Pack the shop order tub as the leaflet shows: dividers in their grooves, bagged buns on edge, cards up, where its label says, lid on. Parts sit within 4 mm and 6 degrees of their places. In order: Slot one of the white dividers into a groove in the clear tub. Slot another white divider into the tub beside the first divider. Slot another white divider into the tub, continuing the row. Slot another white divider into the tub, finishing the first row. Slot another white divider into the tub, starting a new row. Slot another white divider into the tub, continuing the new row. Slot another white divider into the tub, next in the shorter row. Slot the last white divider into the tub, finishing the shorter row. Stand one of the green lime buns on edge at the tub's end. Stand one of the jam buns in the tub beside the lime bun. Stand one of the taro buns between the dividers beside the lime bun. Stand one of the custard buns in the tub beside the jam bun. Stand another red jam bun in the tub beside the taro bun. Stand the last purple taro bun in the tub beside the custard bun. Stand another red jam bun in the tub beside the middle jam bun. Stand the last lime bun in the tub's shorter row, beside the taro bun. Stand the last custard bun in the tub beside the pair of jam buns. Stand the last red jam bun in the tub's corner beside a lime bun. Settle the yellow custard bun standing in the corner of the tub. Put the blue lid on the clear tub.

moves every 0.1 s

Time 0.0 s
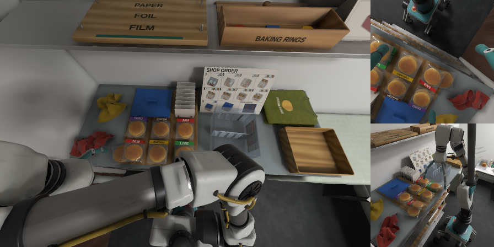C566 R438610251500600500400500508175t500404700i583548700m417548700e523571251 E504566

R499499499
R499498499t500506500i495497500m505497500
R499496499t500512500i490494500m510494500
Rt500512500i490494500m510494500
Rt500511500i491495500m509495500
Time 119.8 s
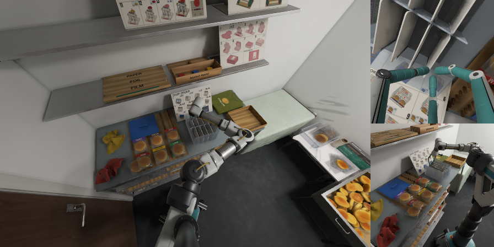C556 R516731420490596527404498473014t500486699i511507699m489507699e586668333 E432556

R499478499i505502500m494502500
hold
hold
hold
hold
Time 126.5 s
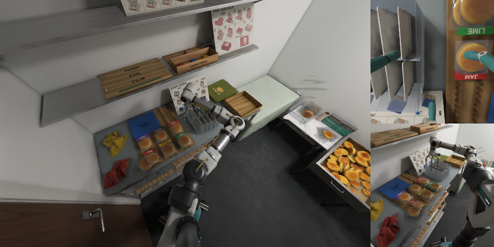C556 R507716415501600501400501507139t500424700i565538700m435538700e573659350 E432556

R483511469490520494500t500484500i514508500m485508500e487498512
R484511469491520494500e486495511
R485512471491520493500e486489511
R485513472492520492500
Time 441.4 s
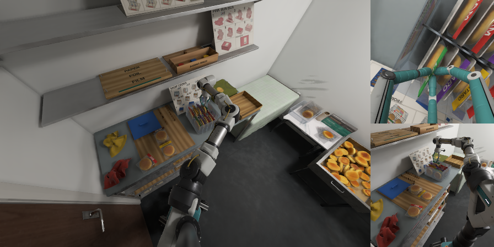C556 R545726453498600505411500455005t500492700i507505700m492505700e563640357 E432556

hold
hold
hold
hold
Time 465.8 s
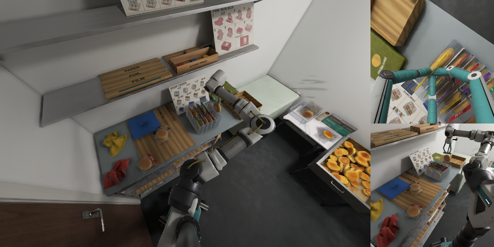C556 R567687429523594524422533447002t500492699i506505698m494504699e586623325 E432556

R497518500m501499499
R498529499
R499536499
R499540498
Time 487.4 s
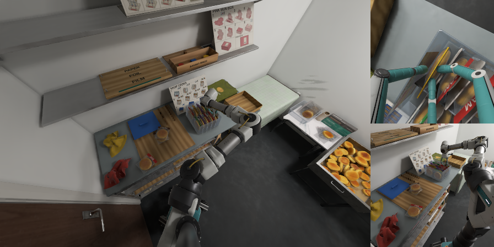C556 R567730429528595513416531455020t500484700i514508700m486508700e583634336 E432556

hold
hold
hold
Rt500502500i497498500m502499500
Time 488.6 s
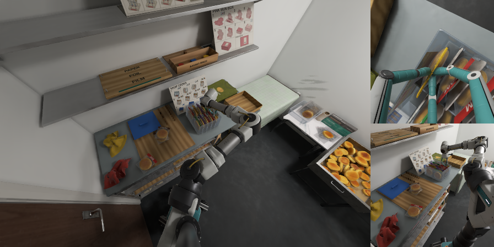C556 R567730429528595514416531455003t500491699i506504699m494504699e582634336 E432556

hold
hold
R499496498
R499492498
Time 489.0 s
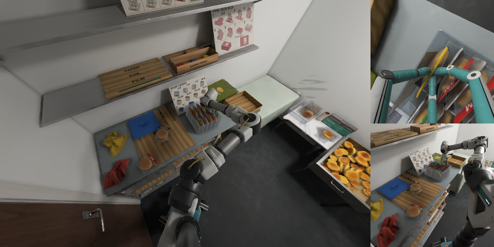C556 R567730429528595514416531455003t500491699i506504699m494504699e582634336 E432556

R499488499
R500485499i497498499
R500484498500501500500
R500486496500503500500
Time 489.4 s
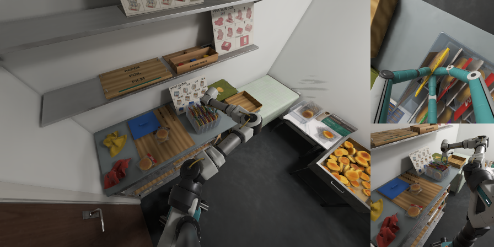C556 R567726429528595514416531456003t500491699i506504699m494504699e583633335 E432556

R499489496501504501500
R499493495501504501500
R499496495501504501500
R498498495501503500500
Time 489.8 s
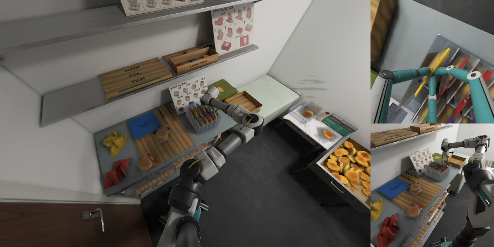C556 R567724428528595513413531460003t500491699i506504699m494504699e583632334 E432556

R498498497501502500500
hold
R499498499500501500500
hold
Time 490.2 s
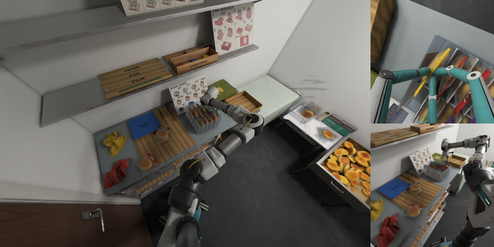C556 R567723427528595513413531462003t500491699i506504699m494504699e584632334 E432556

hold
R500499498500499500500
R501500497500497500500
R501500496499496499500
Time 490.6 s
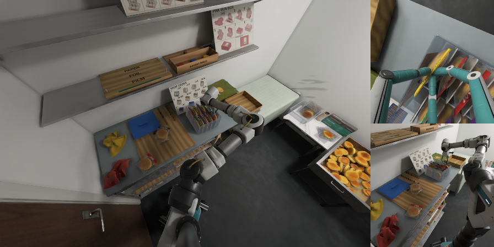C556 R567724427528595514414531460003t500491699i506504699m494504699e584632334 E432556

R501500495499496499500
R501501495499496499500
R502502496499496499500
R501505497
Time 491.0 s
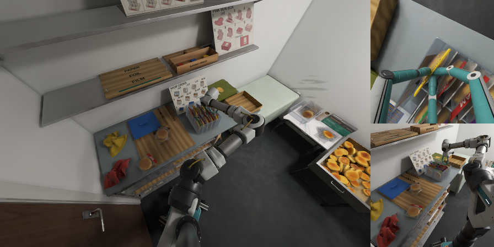C556 R568725426528595514416531456003t500491699i506504699m494504699e584632333 E432556

R500509498
R499510498e499510506
R498508498e499509506
R498505498e498507506
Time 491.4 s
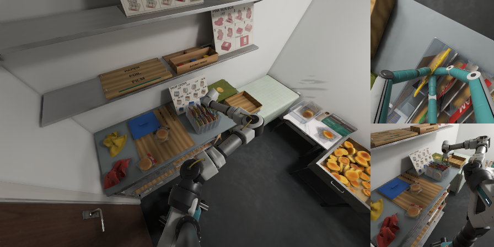C556 R568728426528595513416531455003t500491699i506504699m494504699e584634333 E432556

R497503499
R497502498
R498501498
hold
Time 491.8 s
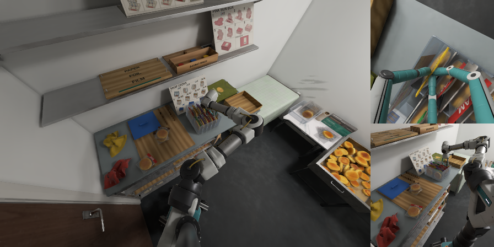C556 R567729425528595514416531455003t500491699i506504699m494504699e584634334 E432556

hold
R499499499
hold
hold
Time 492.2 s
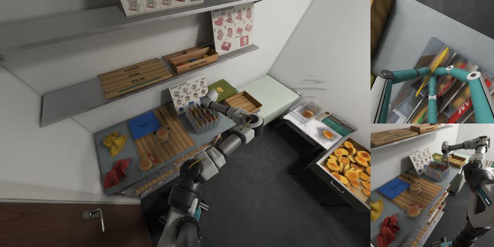C556 R567730425528595514416531455003t500491699i506504699m494504699e584634334 E432556

hold
hold
R499495499
R499491499
R499488499
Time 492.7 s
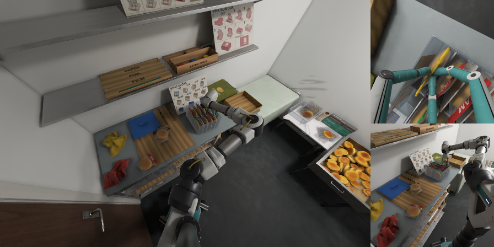C556 R567729425528595514416531455003t500491699i506504699m494504699e584634334 E432556

R499487499
R499489500
R500492501
hold
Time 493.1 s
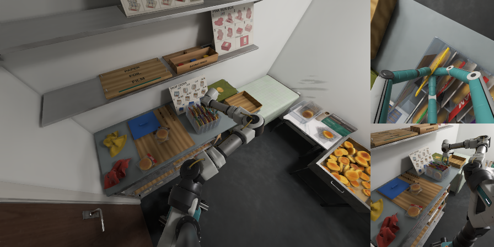C556 R567726426528595514416531455003t500491699i506504699m494504699e584633333 E432556

R499497502
hold
R499498502
hold
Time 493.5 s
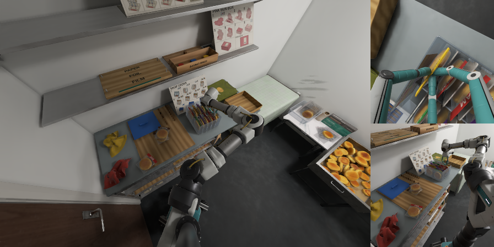C556 R568725427528595514416531455003t500491699i506504699m494504699e584633334 E432556

hold
R499499499
hold
hold
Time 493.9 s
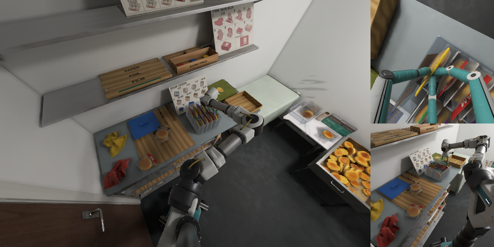C556 R568725427528595514416531455003t500491699i506504699m494504699e584633334 E432556

R499499499500499500500
R499499500499498500500
R499500500499497500500
R498500500
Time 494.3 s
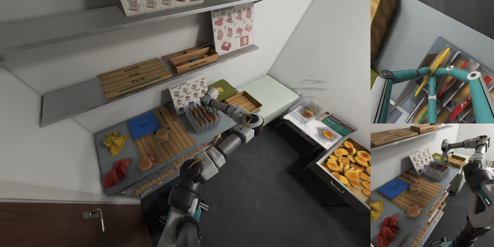C556 R567725427528595513417531453003t500491699i506504699m494504699e584633334 E432556

R498503499500498500500
R499505499
R499507499
R499506499
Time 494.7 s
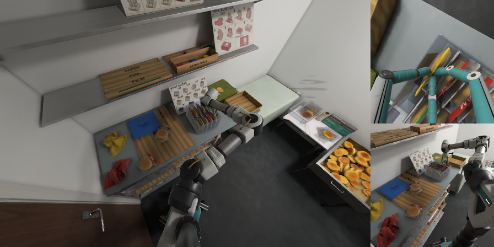C556 R567727427528595514418531452002t500491699i506505699m494504699e583633335 E432556

R498505498
R498504498
R497502498
R498501498m501499499
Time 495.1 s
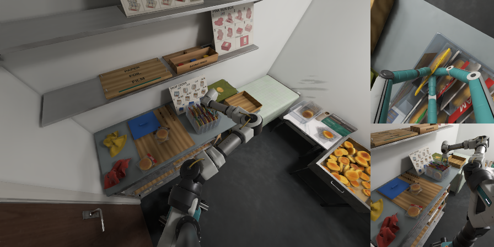C556 R567729427528595514418531452002t500491699i505505699m494504699e583634335 E432556

hold
hold
hold
hold
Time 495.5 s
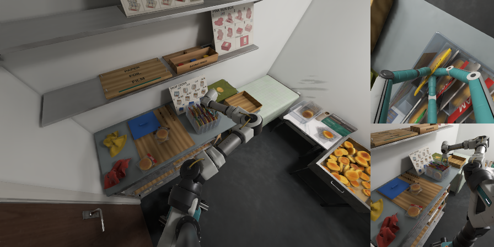C556 R567730427528595514418531452002t500491699i505504699m494504698e583634335 E432556

R499495499
R499491499
R499488499
R499487499
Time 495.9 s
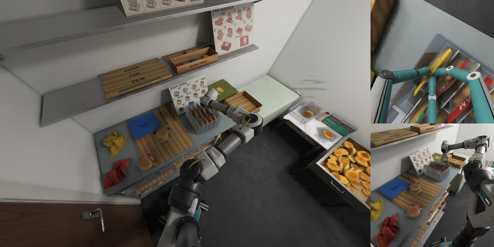C556 R567728427528595514418531452002t500491699i505504699m494504698e583633334 E432556

hold
R500494500
R500497501500499500500
R500498501
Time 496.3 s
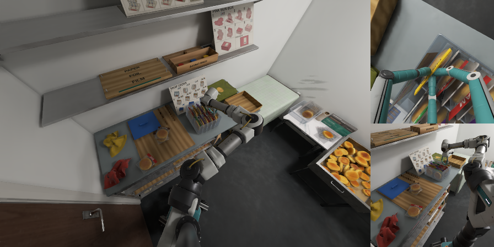C556 R567726427528595514418531452002t500491699i505505699m494504698e583633334 E432556

R500499501
R500499501499499499500
R499502500
R499505500
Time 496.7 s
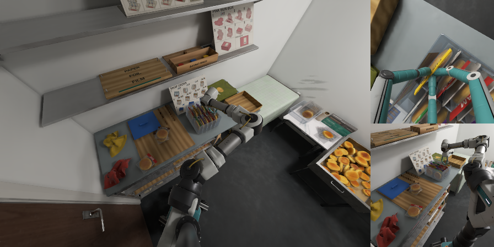C556 R567726428528595513419531450002t500491699i505505699m494504698e583633335 E432556

R499506499
R499506498e499508504
R499505498
R498504498
